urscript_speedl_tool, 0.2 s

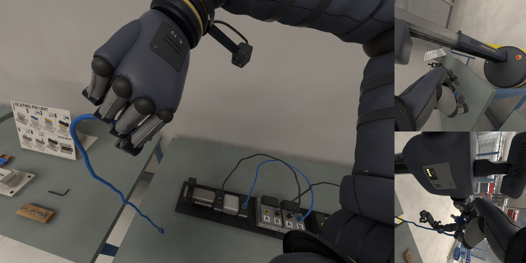R -96 135 129, -70 71 -11, 15 -1 -99, 2, tips 18 34 106, 18 58 108, 6 45 63, -10 43 56, -22 42 51. L -347 586 -12, 26 88 39, -85 2 52, 16, tips 17 -25 106, 17 -69 108, 6 -44 74, -10 -40 66, -21 -39 60. Base. Camera 745, 0 71 70, 100 0 0

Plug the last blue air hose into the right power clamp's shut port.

speedl(in_tool([0.041, 0.070, 0.050, -0.14, 0.05, -0.18]), a=5) # right
rq_move(255) # right
set_thumb([0.000, 0.000, 0.000]) # right
set_index([0.000, 0.000, 0.000]) # right
set_middle([0.000, 0.000, 0.000]) # right
set_ring([0.000, 0.000, 0.000]) # right
set_little([0.000, 0.000, 0.000]) # right
speedl(in_tool([0.000, 0.000, 0.000, 0.00, 0.00, 0.00]), a=5) # left
rq_move(212) # left
set_thumb([0.000, 0.000, 0.000]) # left
set_index([0.000, 0.000, 0.000]) # left
set_middle([0.000, 0.000, 0.000]) # left
set_ring([0.000, 0.000, 0.000]) # left
set_little([0.000, 0.000, 0.000]) # left
set_base([0.000, 0.000, 0.00])
